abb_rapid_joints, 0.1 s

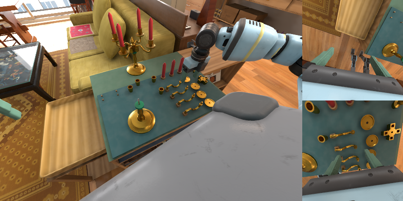R joints 111 78 -83 109 86 -85 35, 461 -439 136, 5 1 -100, -7 -100 -1, 71. L joints 130 47 -76 108 -78 107 -116, 473 224 306, 0 0 -100, 0 -100 0, 110. Torso joints 342. Base. Head -32 54. Camera 197 -39 532, 50 -31 -81, -53 -85 0
T_ROB_R: MoveAbsJ [111.1,78.0,-83.0,108.8,85.9,-85.1,34.8], vmax, fine, tool0;
T_ROB_R: g_MoveTo 71.3;
T_ROB_L: MoveAbsJ [129.9,46.8,-75.7,108.4,-77.5,107.2,-115.8], vmax, fine, tool0;
T_ROB_L: g_MoveTo 110.0;
Set_torso [342.0];
Set_base [0.0,0.0,0.0];
Set_head [-32.1,53.9];

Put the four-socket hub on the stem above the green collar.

T_ROB_R: MoveAbsJ [108.6,79.8,-82.8,101.5,86.1,-83.1,26.7], vmax, fine, tool0;
